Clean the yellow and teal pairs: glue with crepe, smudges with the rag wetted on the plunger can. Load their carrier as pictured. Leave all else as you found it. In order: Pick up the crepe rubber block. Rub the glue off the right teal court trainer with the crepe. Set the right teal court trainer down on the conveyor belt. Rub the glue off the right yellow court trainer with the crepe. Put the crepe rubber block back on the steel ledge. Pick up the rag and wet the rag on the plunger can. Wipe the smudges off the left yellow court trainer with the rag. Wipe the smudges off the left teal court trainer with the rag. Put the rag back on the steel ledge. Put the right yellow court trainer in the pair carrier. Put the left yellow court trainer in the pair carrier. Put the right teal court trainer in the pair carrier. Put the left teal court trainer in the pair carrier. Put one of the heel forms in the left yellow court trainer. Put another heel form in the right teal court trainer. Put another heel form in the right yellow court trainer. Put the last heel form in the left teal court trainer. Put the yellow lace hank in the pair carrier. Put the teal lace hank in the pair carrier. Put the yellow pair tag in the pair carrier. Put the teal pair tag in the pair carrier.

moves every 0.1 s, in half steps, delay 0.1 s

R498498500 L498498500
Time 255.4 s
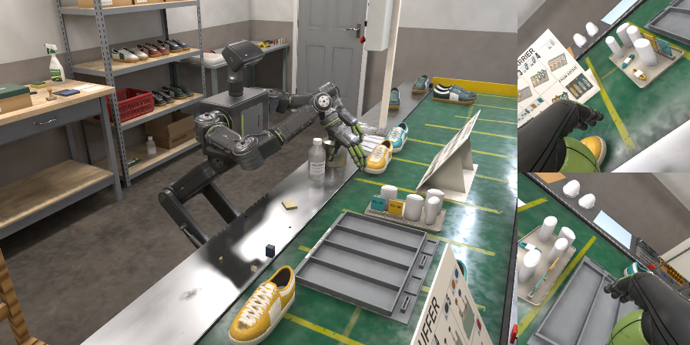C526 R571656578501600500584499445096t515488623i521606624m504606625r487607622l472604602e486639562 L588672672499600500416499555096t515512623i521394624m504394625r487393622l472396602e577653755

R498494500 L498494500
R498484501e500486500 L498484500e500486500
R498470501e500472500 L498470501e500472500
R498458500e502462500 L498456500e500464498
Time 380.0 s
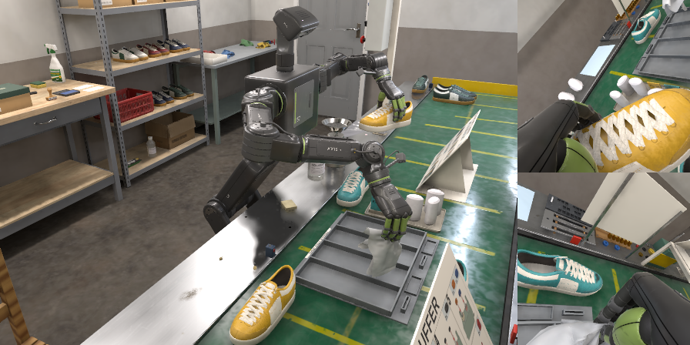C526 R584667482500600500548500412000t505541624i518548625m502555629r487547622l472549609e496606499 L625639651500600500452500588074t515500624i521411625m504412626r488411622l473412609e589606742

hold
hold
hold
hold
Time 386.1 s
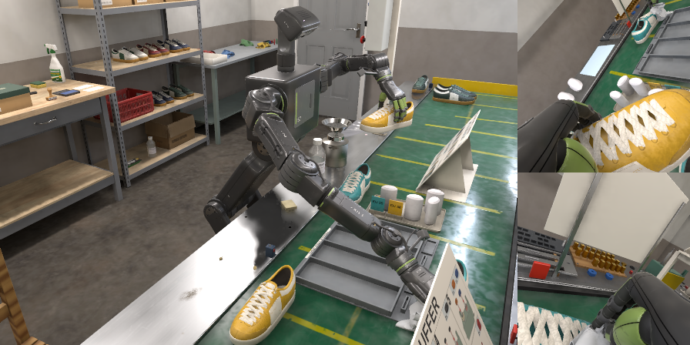C526 R606699440534590472538460416000t505544623i520544623m503558629r487547622l472549609e521631507 L625639651500600500452500588074t515500624i521411625m504411626r488411622l473411609e589606742

hold
Rt511519493i499493497m502484493
R500498500
R494502490
R486508480
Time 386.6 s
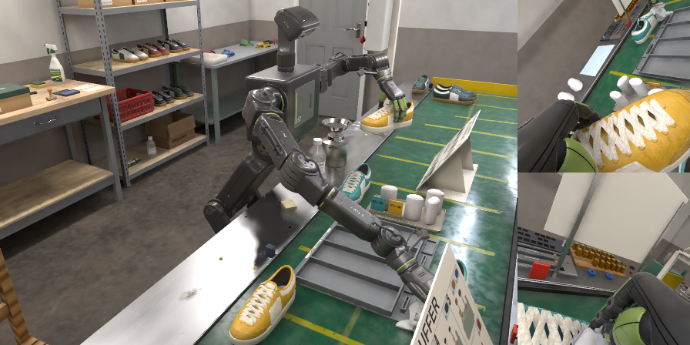C526 R606699439534590472538460416000t506544623i522543623m505558630r487547622l472549609e521632508 L625639651500600500452500588074t515500624i521411625m504411626r488411622l473411609e589606742

R492508490
R505502514
R513498530t511523491i498492496m500483492
R518498535t511526488i497490495m500482491
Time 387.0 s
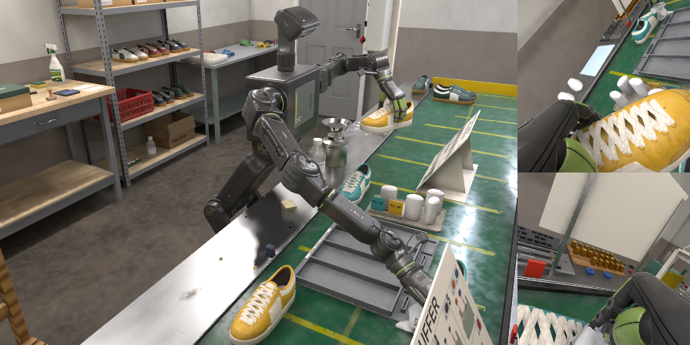C526 R605700439534590472537460416000t506544623i522543623m505558630r487547622l472549609e521632508 L625639651500600500452500588074t515500624i521411625m504411626r488411622l473411609e589606742

R510504519t513530485i498487493m500481490
R496512493t515534482i499483491m501479489
R483514475t515536479i498484490m503478488
R478512472t516537477i497484490m505477488
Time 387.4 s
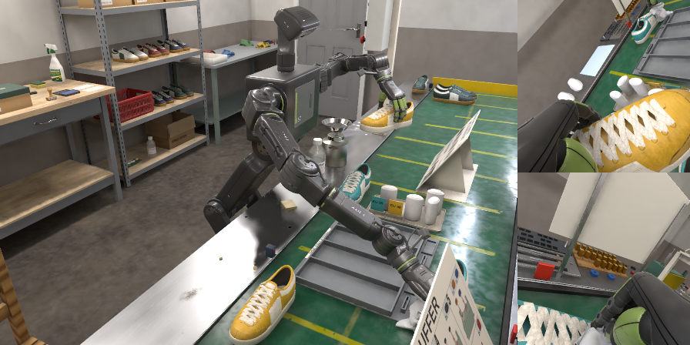C526 R607700440534590472538460416000t505547622i520541622m501559630r487548622l472549609e522633509 L625639651500600500452500588074t515500624i521411625m504411626r488411622l473411609e589606742

R489504487i498485491
R503496511 Lt502453493r500506500
R514494528
R517498533t515535478
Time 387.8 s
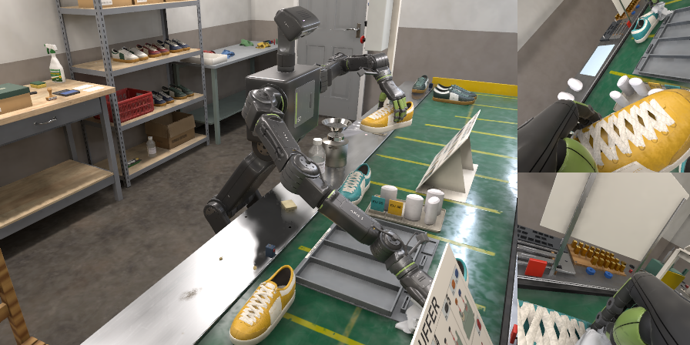C526 R606700439534590472538460416000t505548621i520540621m502560630r487548622l472549609e521633508 L625639651500600500452500588074t515500624i521411625m504411626r488411622l473411609e589606742

R506504516t515535479
R493510494
R485514478
R480512473500500500500
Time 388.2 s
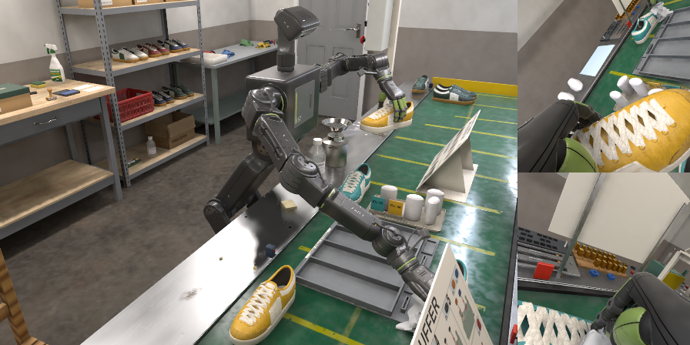C526 R606700440534590472537460416000t505549621i520540621m502560630r487548622l472549609e522634509 L625639651500600500452500588074t515500624i521411625m504412626r488411622l473411609e589606742

R489504487
R503498511
R514494528
R516498535
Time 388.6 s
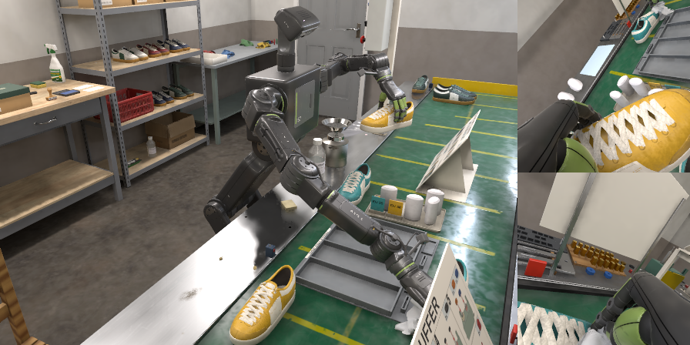C526 R606700439534590472537460416000t505549621i520540621m502560630r487548622l472549609e521634508 L625639651500600500452500588074t515500624i521411625m504412626r488411622l473411609e589606742

R506504516
R493510494
R485514478
R480514471
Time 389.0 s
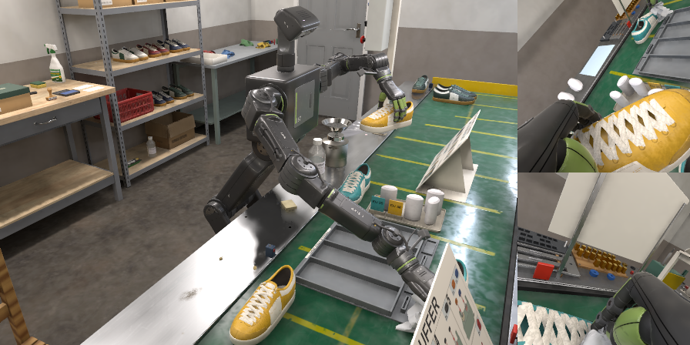C526 R606700440534590472537460416000t505549621i520540621m502560630r487548622l472549609e522634509 L625639651500600500452500588074t515500624i521411625m504412626r488411622l473411609e589606742

R489506487
R503496513
R513494530
R516498535
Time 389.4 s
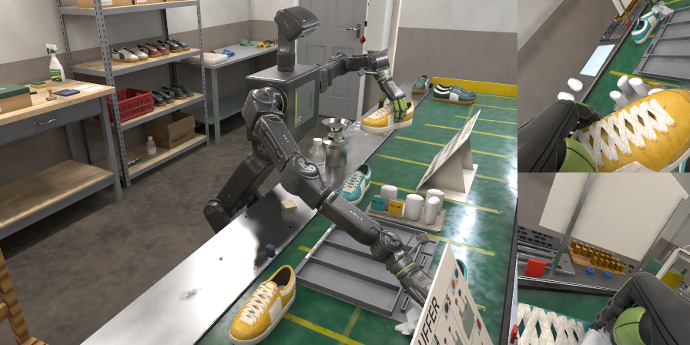C526 R606700439534590472537460416000t505549621i520539621m502560630r487548622l472549609e521634508 L625639651500600500452500588074t515500624i521411625m504412626r488411622l473411609e589606742

R506504516
R494512492
R483516477
R478514472
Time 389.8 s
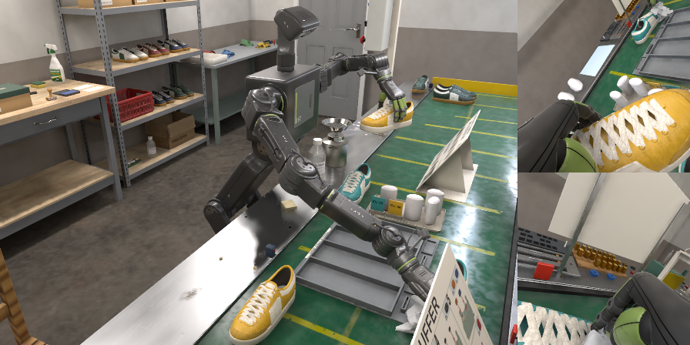C526 R606700440534590472537460416000t505549621i520539621m502560630r487548622l472549609e522635509 L625639651500600500452500588074t515500624i521411625m504412626r488411622l473411609e589606742

R489504487
R503498511
R515494530
R518498535
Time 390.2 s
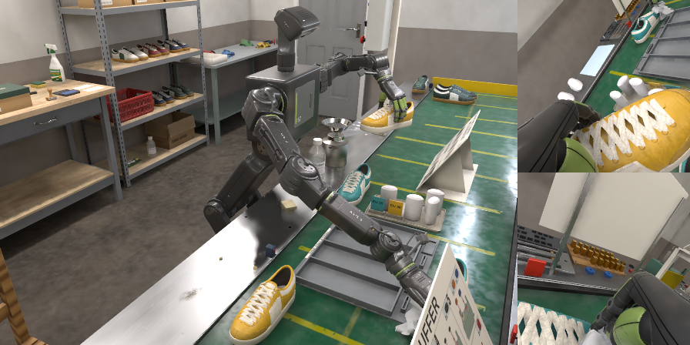C526 R606700439534590472537460416000t505549621i520539621m502560630r487548622l472549609e521634509 L625639651500600500452500588074t515500624i521411625m504412626r488411622l473411609e589606742

R508504516
R493512494
R483514477
R478514470
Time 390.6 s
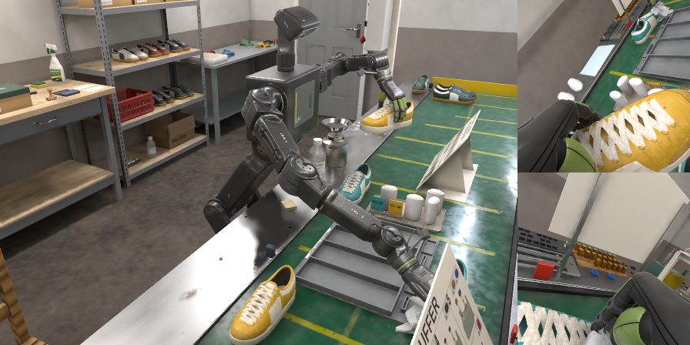C526 R606700440534590472537460416000t505549621i520539621m502560630r487548622l472549609e521635509 L625639651500600500452500588074t515500624i521411625m504412626r488411622l473411609e589606742

R489504487
R503498513
R515494530
R518498535
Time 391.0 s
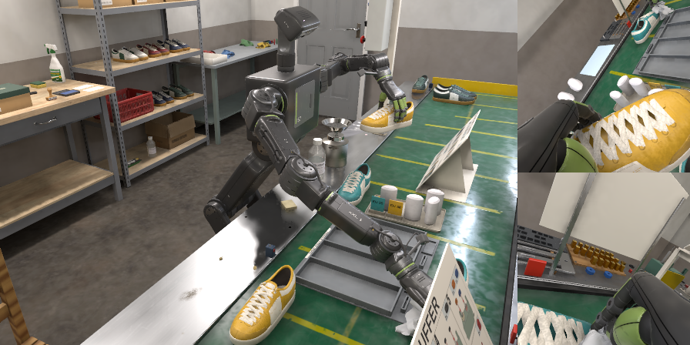C526 R606700439534590472537460416000t505549621i520539621m502560630r487548622l472549609e521635509 L625639651500600500452500588074t515500624i521411625m504412626r488411622l473411609e589606742

R508504516
R494512492
R489514487
hold
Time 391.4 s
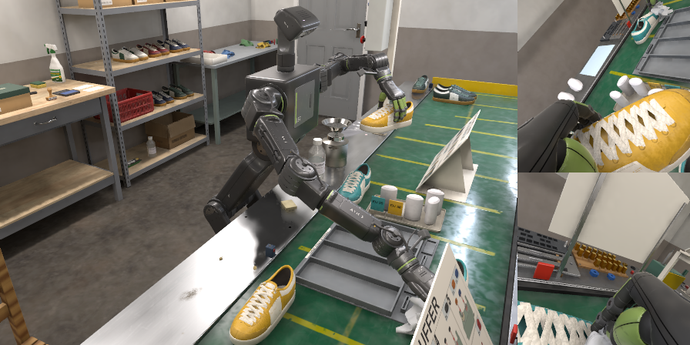C526 R607700440534590472537460416000t505550621i520539621m502561630r487548622l472549609e521636509 L625639651500600500452500588074t515500624i521411625m504412626r488411622l473411609e589606742

R496508499
hold
hold
hold
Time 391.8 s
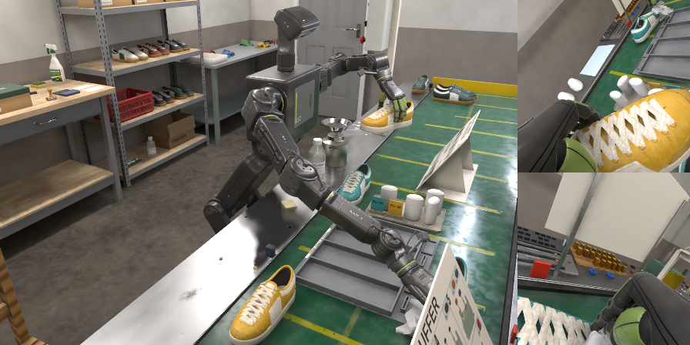C526 R606701440534590472537460416000t505550621i520539621m502561630r487548622l472549609e521636509 L625639651500600500452500588074t515500624i521411625m504412626r488411622l473411609e590606742

hold
R498474501
R498444501
R496412499
R495394503t514531482i498489493m503476488
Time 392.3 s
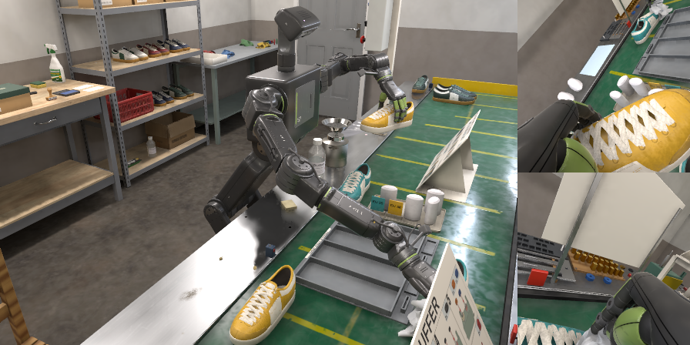C526 R606691440534590472537460416000t505550621i520538621m502561630r487548622l472549609e516630505 L625639651500600500452500588074t515500624i521411625m504412626r488411622l473411609e589606742

R500384508500496500500t513525487i499492495m503478489e467434476
R508386516501490502500t514528484i499490494m503476488
R520396527504480507500t514531481i498489493m501475487
R530406538506472510500t514530482m503475488
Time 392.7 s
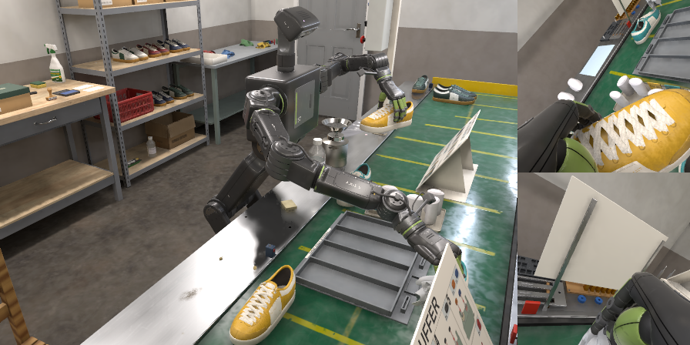C526 R608667443533591476544462419000t505550620i520537620m502561630r487547622l472549609e511616501 L625639651500600500452500588074t515500624i521411625m504412626r488411622l473411609e589606742

R534426545506468510500t513523488i499493496m503478489
R535444550505466512500t512516494i500498499m502480491
R536458556505464514500t512512496i500500501m505481492
R533462559505464514500
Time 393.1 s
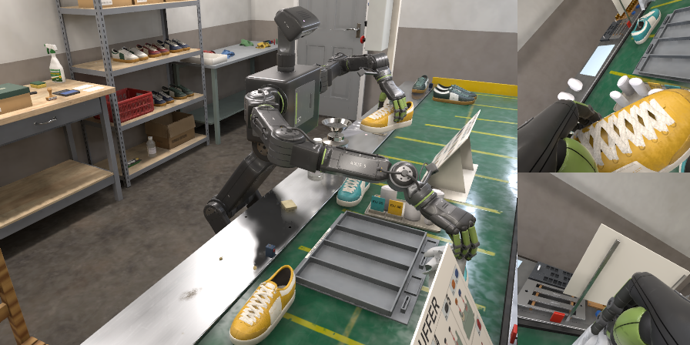C526 R616655454529595488566471431000t505550621i519539621m503561631r488547622l472549609e513608501 L625639651500600500452500588074t515500624i521411625m504412626r488411622l473411609e589606742

R527466568505466514500i500497499
R522466579503466515500e513474505
R513466592503464515500e508476502
R507466598503464515500t512517493i500495497m501480490e508476502
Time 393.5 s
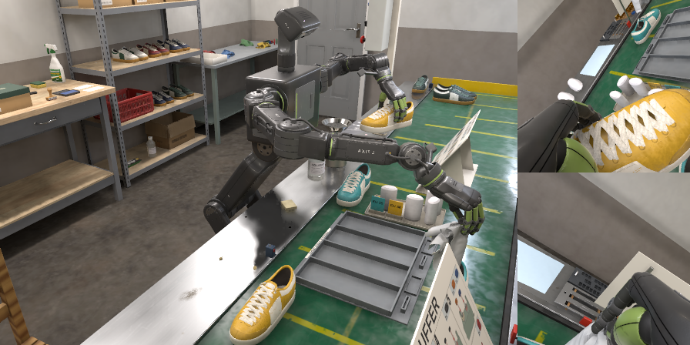C526 R621648471520598497584481450000t504550621i519539621m504561631r487547622l472549609e516603502 L625639651500600500452500588074t515500624i521411625m504412626r488411622l473411609e589606742

R502468603501466515500t513521490i500493496m501478489
R498470609501468515500t513524488i499492496m501477489
R496470610499470512500t514527485i499492496m502476488
R492470611499470512500t515530482i498490494m503475487
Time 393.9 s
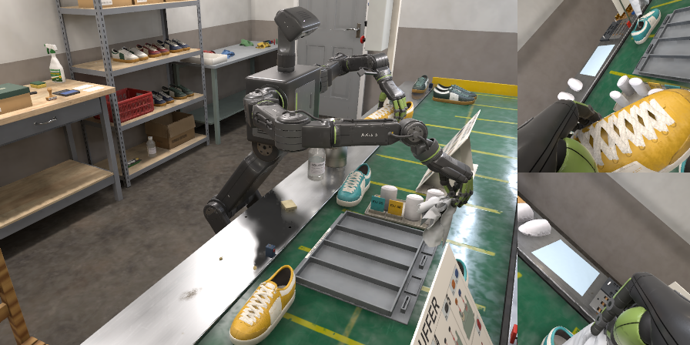C526 R621642494511599500595490472000t505551620i520536620m503561631r487547622l472549609e516599502 L625639651500600500452500588074t515500624i521411625m504412626r488411622l473411609e589606742

R490472609499472514500t515532480i498489493m503474487
R492474603499474512500i499493495e519474509
R493478587498478510500t514529482m506474487
R493482564498482508500
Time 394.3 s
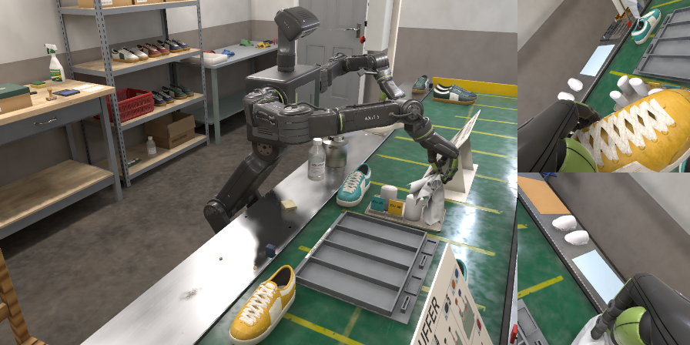C526 R619637515502600500600498491000t506555619i519532617m500562631r488547622l472549609e519594504 L625639651500600500452500588074t515500624i521411625m504412626r488411622l473411609e589606742

R494490534t513525484i499496497m505475487
Rt512518490i500499500m505477489
Rt510511495i501503502m503478490 Lt501453493l499501500
Rt508506498i500503502m498478491
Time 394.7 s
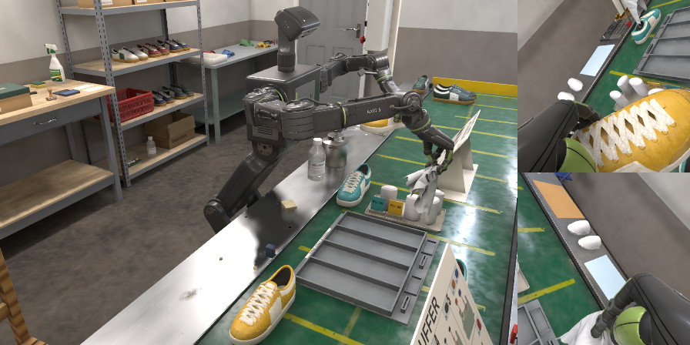C526 R619636520500600500600500495000t508556618i519536620m508563631r488547622l472549609e520593504 L625639651500600500452500588074t515500624i521411625m504412626r488411622l473411609e589606742

hold
R498498501
hold
hold
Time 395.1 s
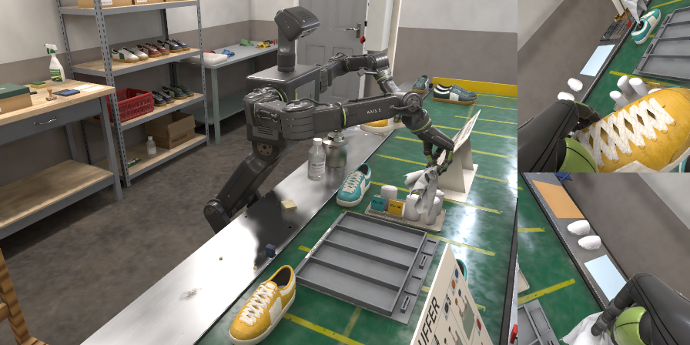C526 R619636520500600500600500495000t506554619i519537620m503562632r488547622l472549609e520593504 L625639651500600500452500588074t516500624i521411625m504412625r488411622l472412610e589606742

hold
hold
Lt499453492m501512498
hold
hold
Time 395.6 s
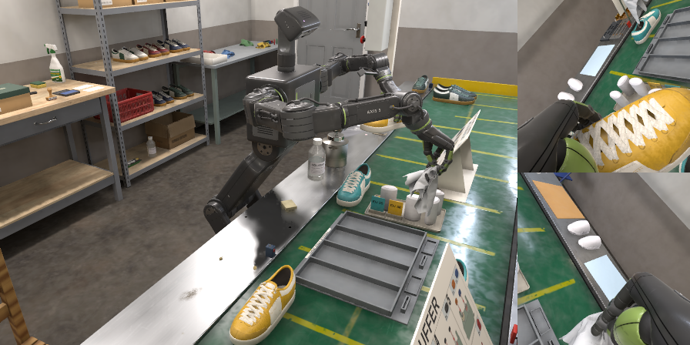C526 R619636520500600500600500495000t506554619i519537620m503562632r488547622l472549609e520594504 L625639651500600500452500588074t516500624i521411625m504412625r488411622l472412610e589606742

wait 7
B500502503
B499506510
Lt498453493l501499500 B498511520
B497516529
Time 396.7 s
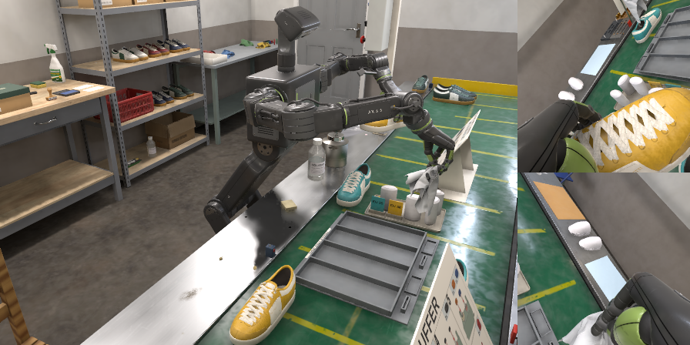C526 R621636523500600500600500496000t506554619i519537620m503562632r488547622l472549609e525594506 L625639654500600500450500587074t516500624i521411625m504412625r488411622l472412610e587606746

B496522538
B494527547
Ll499502501 B493531554
B493534561
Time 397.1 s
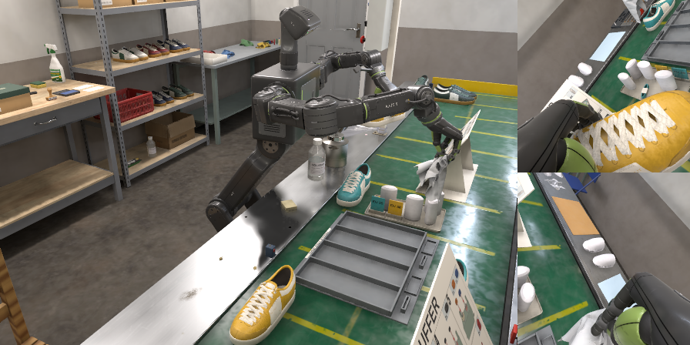C526 R637636546500600500600500509000t506554619i519537620m503562632r488547622l472549609e545593519 L625639677500600500440500580074t513500624i521411625m504411625r488410622l473410609e574606766

B492538567
B491541572
Lt502453493 B490543576
B489544579
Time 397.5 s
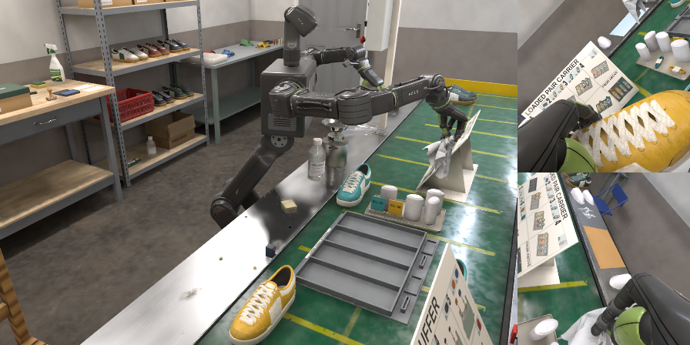C526 R657636589500600500596500529000t506554619i519537620m503562632r488547622l472549609e572593545 L618639715500600500425500566074t513500624i521411625m504411625r488410622l473410609e549606792

B489546581
B489546582
B489546582
B489545581
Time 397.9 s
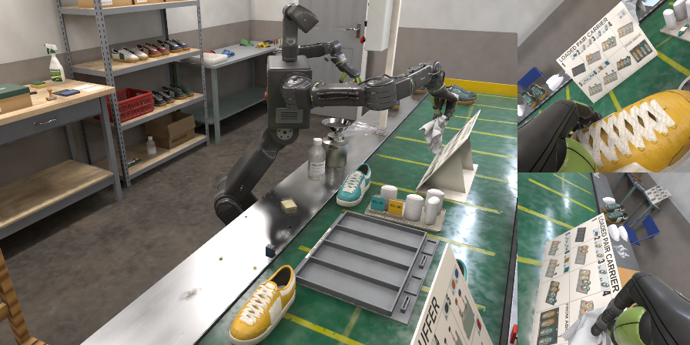C526 R668636645500600500586500551000t506554619i519537620m503562632r488547622l472549609e597593581 L600639757500600500411500546074t514500624i521411625m504411625r488411622l473411609e514606815

B490544578
Lt503453493 B490542573
B491539569
B492536564
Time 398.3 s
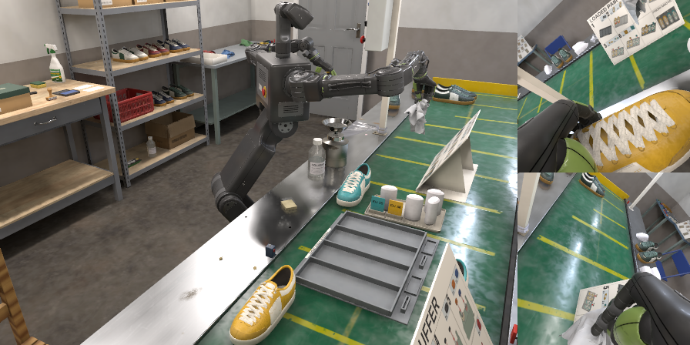C526 R666636697500600499572500569000t506554619i519537620m503562632r488547622l472549609e611593618 L574639791500600500403500525074t514500624i521411625m504411625r488411622l473411609e478606828

B493532557
B494528550
B495523542
B497519533
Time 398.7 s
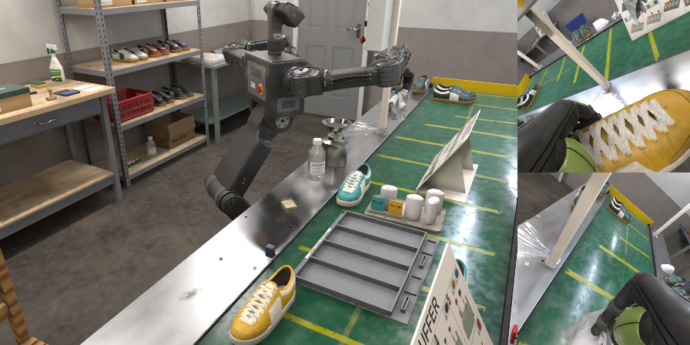C526 R656636734500600499560500580000t506554619i519537620m503562632r488547622l472549609e616594645 L550639812500600500400500508074t515500624i521411625m504411625r488411622l473411609e453606832

B498514524
B498508514
hold
hold
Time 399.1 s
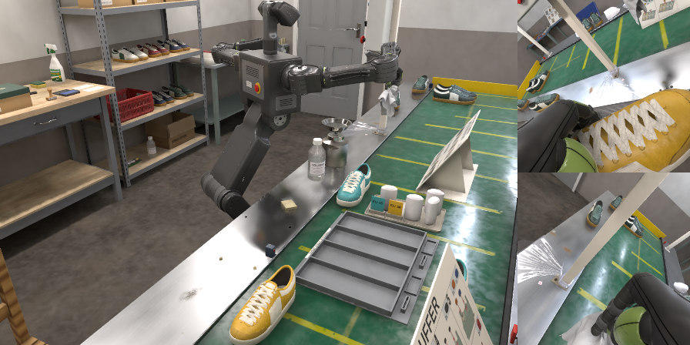C526 R652636748500600499554500584000t506554619i519537620m503562632r488547622l472549609e616594654 L541639819500600500400500502074t515500624i521411625m504411625r488411622l473411609e444606833

hold
hold
hold
hold
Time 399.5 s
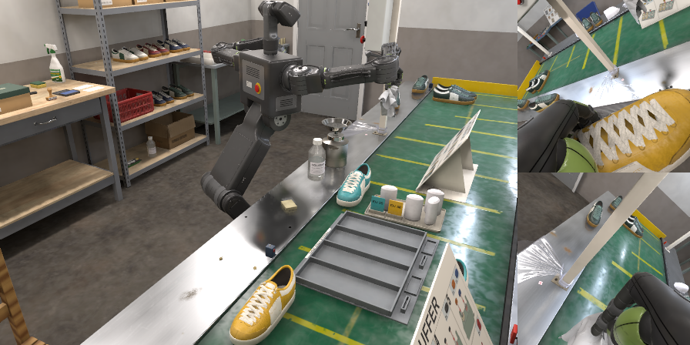C526 R652636747500600500555500584000t506554619i519537620m503562632r488547622l472549609e616594654 L541639818500600500400500502074t515500624i521411625m504411625r488411622l473411609e444606832

hold
hold
hold
hold
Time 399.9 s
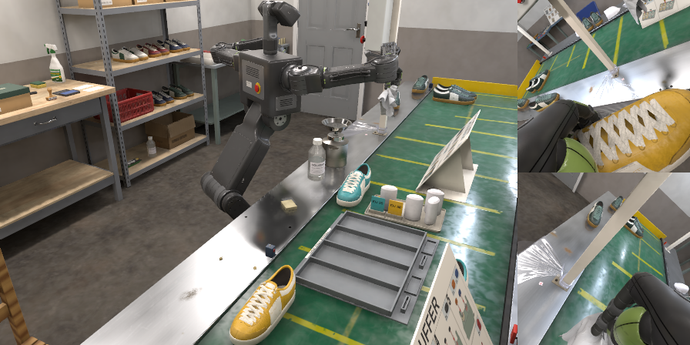C526 R652636747500600500555500584000t506554619i519537620m503562632r488547622l472549609e616593654 L541639818500600500400500502074t515500624i521411625m504411625r488411622l473411609e444606832

R499498498
hold
hold
hold
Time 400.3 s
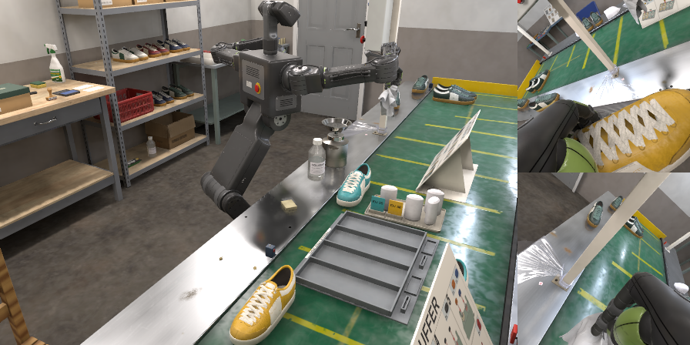C526 R652636747500600500555500584000t506554619i519537620m503562632r488547622l472549609e616593654 L541639818500600500400500502074t515500624i521411625m504411625r488411622l473411609e444606832

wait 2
R490516514
R482534533
R473552551
R468560562
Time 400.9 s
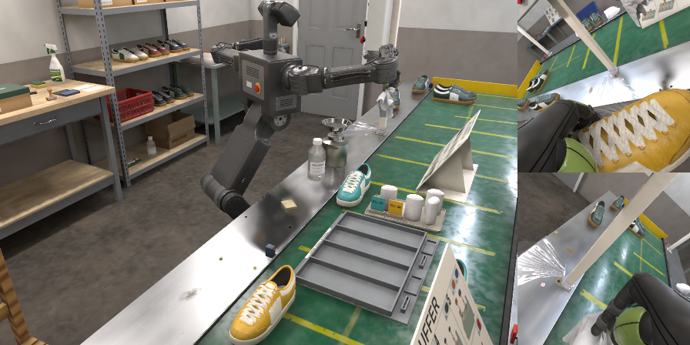C526 R649641752500600500555500584000t506554619i519537620m503562632r488547622l472549609e617596659 L541639818500600500400500502074t515500624i521411625m504411625r488411622l473411609e444606832

R466564564
R467560560e505522555
R472550549502500500500e503518548
R479534534e501516537
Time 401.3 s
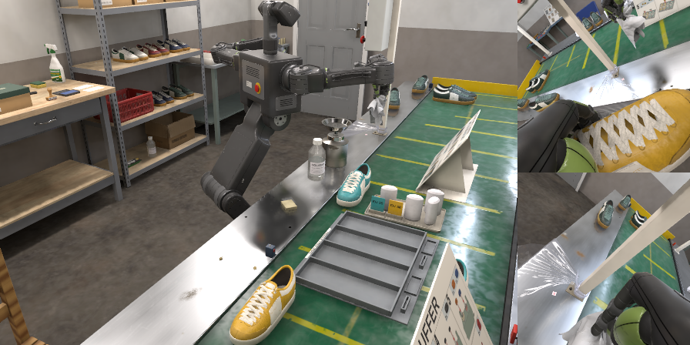C526 R642655766500600500554500584000t506554619i519537620m503562632r488547622l472549609e619600670 L541639818500600500400500502074t515500624i521411625m504411625r488411622l473411609e444606832

R490518516e500506518
R497504503e500504508
Re500502500
hold
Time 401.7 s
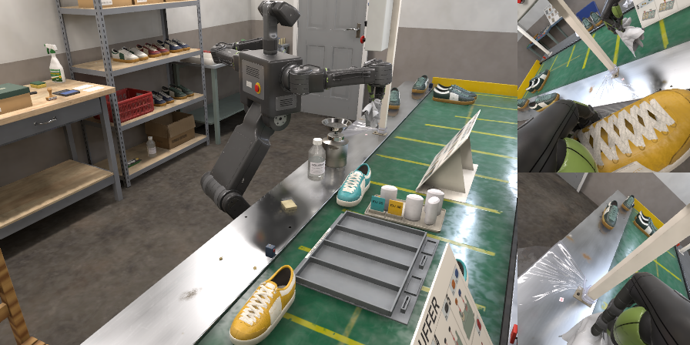C526 R641658770500600500554500584000t506554619i519537620m503562632r488547622l472549609e619602673 L541639818500600500400500502074t515500624i521411625m504411625r488411622l473411609e444606832

hold
hold
hold
hold
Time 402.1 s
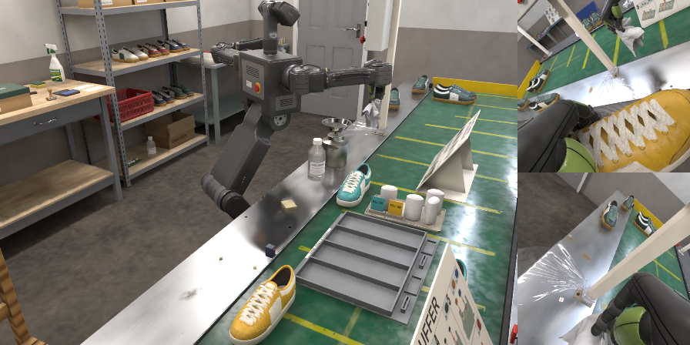C526 R641658770500600500554500584000t506554619i519537620m503562632r488547622l472549609e619602673 L541639818500600500400500502074t515500624i521411625m504411625r488411622l473411609e444606832

hold
Lt503453493m499513499l501501500
hold
hold
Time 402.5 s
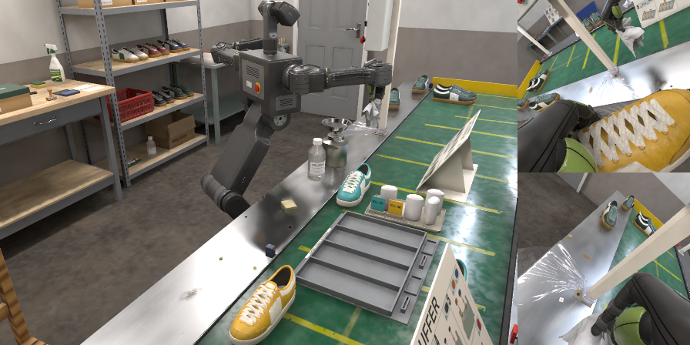C526 R641658770500600500554500584000t506554619i519537620m503562632r488547622l472549609e619602672 L541639818500600500400500502074t516500624i521411625m504412626r488411622l473412609e444606832

hold
hold
Lt499453492l500498500
hold
hold
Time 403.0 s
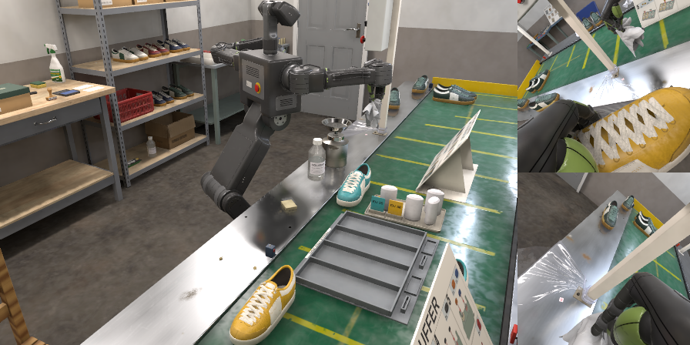C526 R641658770500600500554500584000t506554619i519537620m503562632r488547622l472549609e619602672 L541639818500600500400500502074t517500624i520411625m503412626r488412622l473412609e444606832

Li500526498m501512498l499501500
hold
Lt500453493l499502501
hold
hold
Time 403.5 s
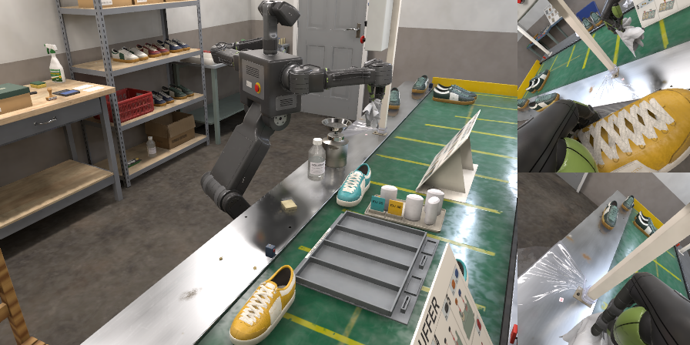C526 R641658770500600500554500584000t506554619i519537620m503562632r488547622l472549609e619602672 L541639818500600500400500502074t516500624i521410625m504411626r488411622l472411609e444606832

Lm500513498l501500500
hold
hold
R503524505
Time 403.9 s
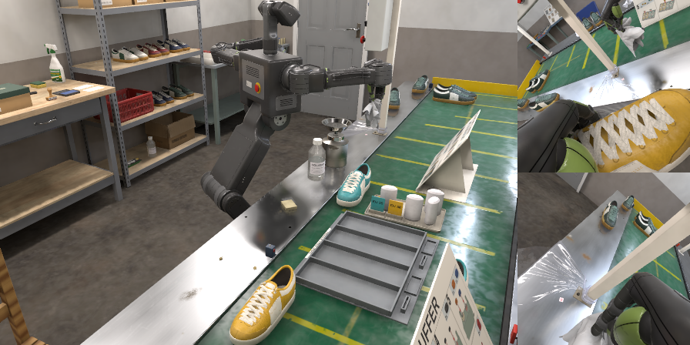C526 R641658770500600500554500584000t506554619i519537620m503562632r488547622l472549609e619602672 L541639818500600500400500502074t516500624i521410625m504411626r488411622l473411609e444606832

R507554512 Lt499454492
R512582517t511510496i500499499m502479490
R516594520500502500500t511508497i501500500m502480490e495548536
R512604519t511510496i500499500m501479490e493552539
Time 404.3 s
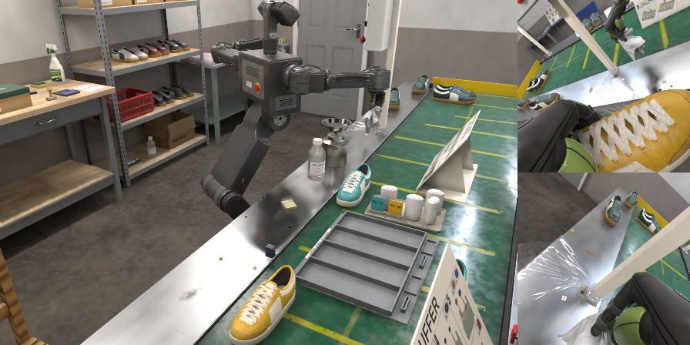C526 R643674774500600500555500584000t507554619i519535619m505562632r488547622l472549609e618610678 L541639818500600500400500502074t514500624i521411625m504411626r488411622l473411609e444606832

R509606514t510514494i500499499m500477489e490556535
R505606505t511517492i499496498
R502600500t512521488i499494496m504476488
R499584498t512524485i499492495m507475487
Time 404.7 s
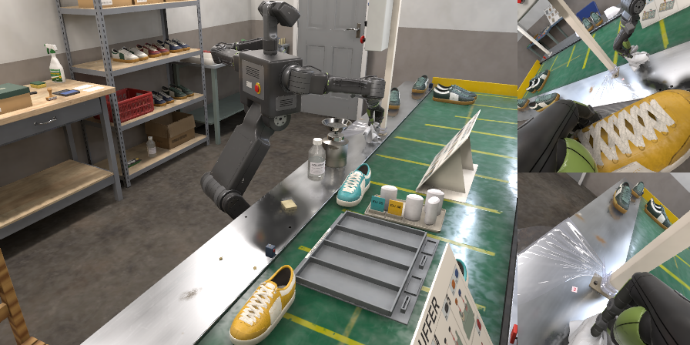C526 R644697776500600500555501584000t507556619i519536619m498561631r488547622l472549609e616623685 L541639818500600500400500502074t514500624i521411625m504411626r488411622l473411609e444606832

R499560496t513526483i499490494
R501530496t512523486i499493496
R500508498t511519489i499494497m506476489
Rt509512494i500498499m505478490
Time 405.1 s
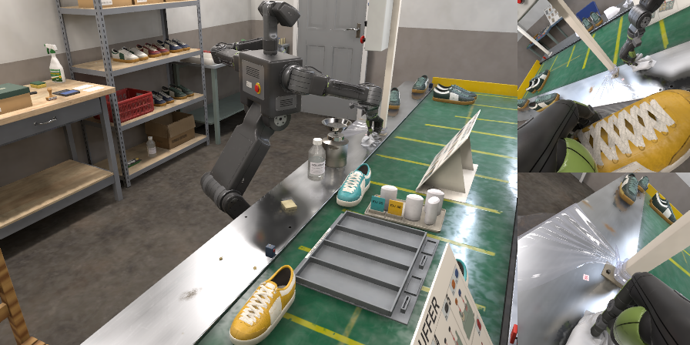C526 R645706776500600500555500584000t507557618i519536619m498561631r488547622l472549609e614628686 L541639818500600500400500502074t514500624i521411625m504411626r488411622l473411609e444606832

R499498498t509506498i500501500m507481491
Rt509506498
hold
hold
